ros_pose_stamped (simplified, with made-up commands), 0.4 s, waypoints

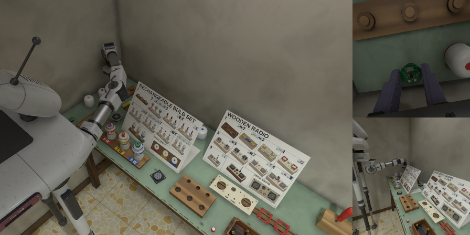R 806 376 86, 1 -2 -100, -100 -6 -1, 28. Base. Camera -18 -660 1199, 56 37 -74, 62 -78 7
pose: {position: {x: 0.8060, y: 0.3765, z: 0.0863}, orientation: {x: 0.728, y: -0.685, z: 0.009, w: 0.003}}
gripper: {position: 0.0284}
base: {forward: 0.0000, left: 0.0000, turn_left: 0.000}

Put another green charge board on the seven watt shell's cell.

pose: {position: {x: 0.7424, y: 0.3269, z: 0.1528}, orientation: {x: 0.769, y: -0.639, z: 0.006, w: 0.006}}
gripper: {position: 0.0000}
